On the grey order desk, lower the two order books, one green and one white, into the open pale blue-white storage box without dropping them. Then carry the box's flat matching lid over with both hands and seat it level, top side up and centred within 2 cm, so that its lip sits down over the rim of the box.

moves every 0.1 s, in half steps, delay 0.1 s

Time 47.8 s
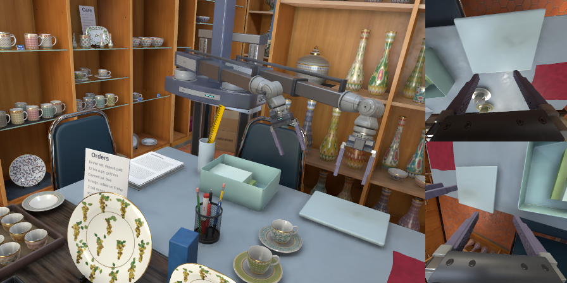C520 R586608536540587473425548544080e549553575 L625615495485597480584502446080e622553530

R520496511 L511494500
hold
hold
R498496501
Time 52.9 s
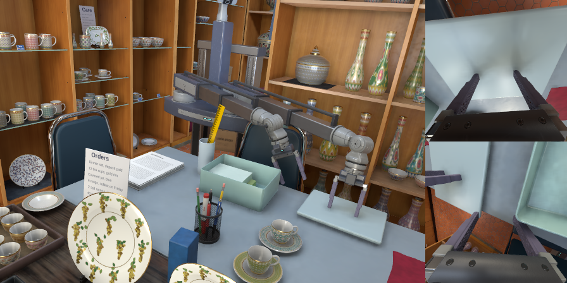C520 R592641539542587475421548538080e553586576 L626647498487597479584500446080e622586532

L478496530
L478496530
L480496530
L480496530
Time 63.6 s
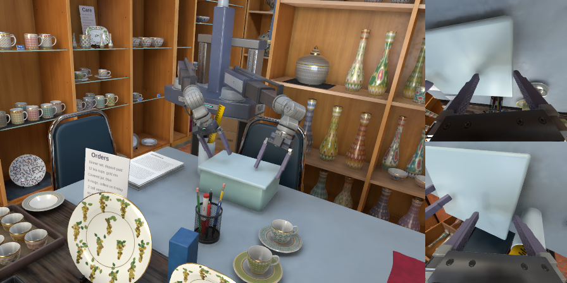C520 R516623547547588504420541545080e483567570 L559625520468592479582517446080e571567558

R490494506 L507496497
R486494508 L513496495501500502500
R490496508
L504496499
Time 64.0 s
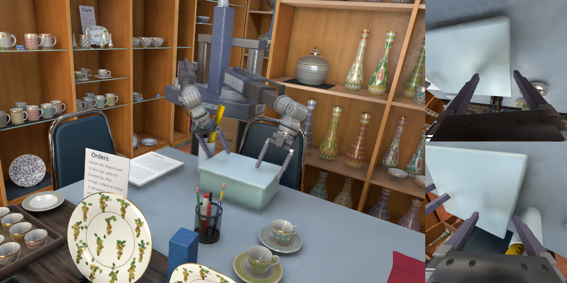C520 R515622548548587503421542544080e481567571 L560625520466592480582518445080e573567556

hold
hold
hold
R498494501 L498494501
R498484501e500486500 L498482501e500486500
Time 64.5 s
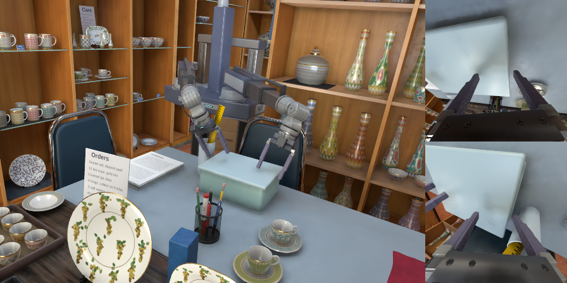C520 R514622548549587503421542544080e481567572 L560625519466592480582518445080e574567556

R498468501e500472500 L498468501e500472500
R499452503e498460501 L499452503e503460501
R499440503e494454500 L499440503e506454504
R498436501e492452501 L501434502e509452505
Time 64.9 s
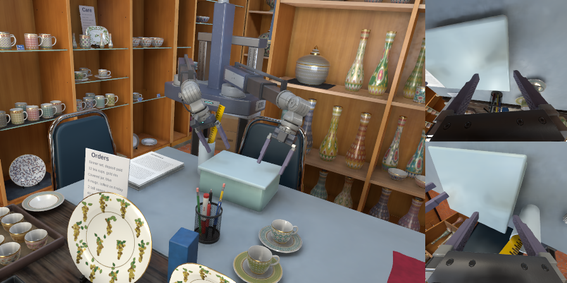C520 R514616548549587503421543544080e481562572 L560619519466592480582519445080e574562556

R498440501e497454499 L500440500e505454502
R500442500e500454500 L498440501e502454499
R501440502e501454502 L496438501e501454502
R499442503e501454502 L499440503e501454502
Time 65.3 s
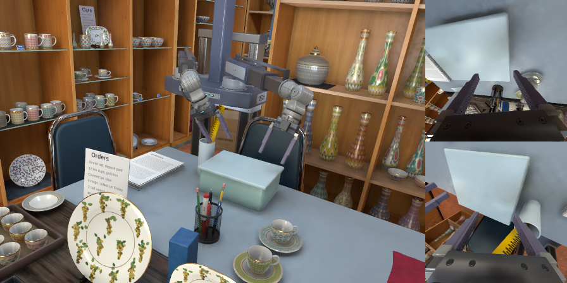C520 R514605548550586503422544544080e480552571 L560608519465591480582519445080e575552556

R499442503e499454503 L499440503e503454501
R498444501e501454502 L498442501e500454500
R498450501e504454500 L498448501e497454497
R499464503e507462501 L498462501e494462496
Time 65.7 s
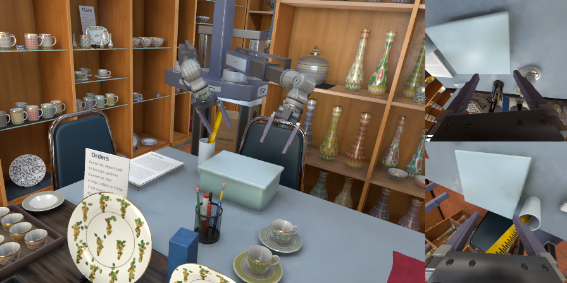C520 R514595548550587503422544544080e480542571 L560598519465591480582519445080e575542556

hold
hold
hold
hold
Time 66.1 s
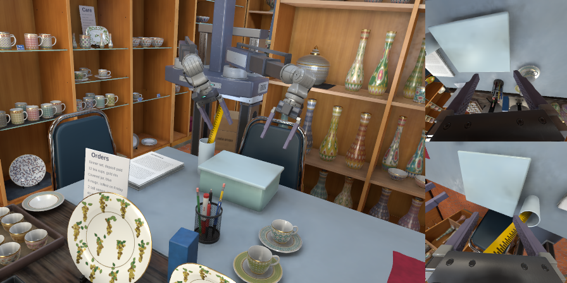C520 R514592548549587503421542544080e481537572 L560595519466592480582518445080e574537556

R498496501
hold
hold
hold
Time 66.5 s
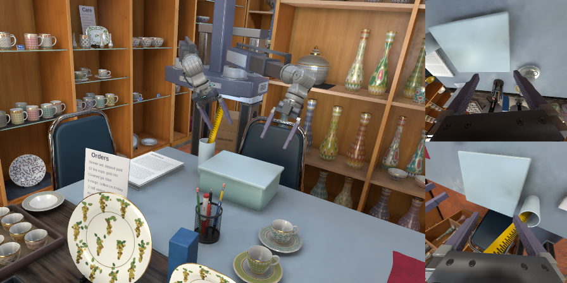C520 R514592548549587503421543544080e481537571 L560595519466592480582518445080e574537556

hold
hold
hold
hold
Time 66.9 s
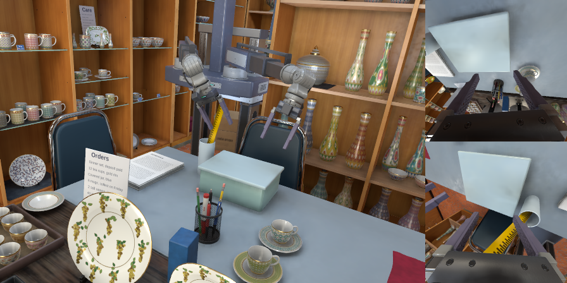C520 R514592548549587503421543544080e481537571 L560595519466592480582518445080e574537556

done
